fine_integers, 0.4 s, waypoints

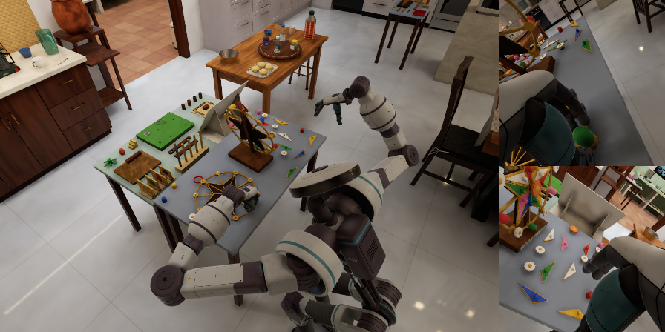R 442 -626 1090, 0 0 -100, 100 0 0, 119, tips 21 -14 152, 30 130 154, 6 130 155. L 530 -40 835, 0 -6 -100, -21 97 -6, 36, tips 21 -30 153, 34 -86 155, 9 -86 154. Base. Camera -61 690 2085, 44 -54 -71, -79 -62 -2
44225,-62612,108960,-22210,-22218,-4,11900,2126,-1355,15192,2996,12955,15362,572,13024,15452,53012,-4033,83530,3389,-31167,1011,3560,2096,-3044,15278,3367,-8644,15475,891,-8645,15442,0,0,0

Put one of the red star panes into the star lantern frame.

44218,-62616,108958,-22210,-22218,-4,11900,2124,-1353,15192,2996,12954,15362,572,13022,15453,54096,-1881,87051,2978,-31200,888,2584,2096,-3445,15278,3373,-8043,15475,891,-8130,15441,-1,10,1
